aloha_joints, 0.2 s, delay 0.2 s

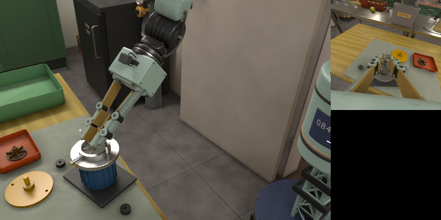R joints 26 42 121 129 40 16, 866 -222 169, 76 19 -62, 24 -97 0, 28. Torso joints 162. Camera 1039 391 671, -44 -70 -57, -84 54 0
[0.458, 0.741, 2.119, 2.244, 0.700, 0.282, 0.16, 0.162]

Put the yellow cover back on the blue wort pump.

[0.469, 0.705, 2.061, 2.080, 0.645, 0.424, 0.39, 0.162]
